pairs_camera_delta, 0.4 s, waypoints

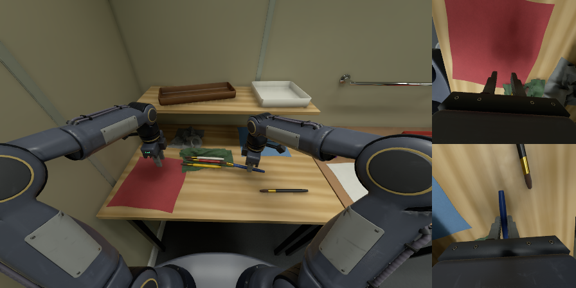R 146 101 620, 0 74 68, -28 65 -71, 14. L -234 69 606, 0 74 67, 0 -67 74, 30. Base. Head 0 42. Camera 550, 0 -74 -67

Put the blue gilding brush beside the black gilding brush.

R: position x=+133 y=+33 z=-25 rotation rx=-0.4 ry=-9.4 rz=-8.5 grip=-4 | base forward=+0 left=+0 turn_left=+0.0 | head pan=+0.0 tilt=+0.1
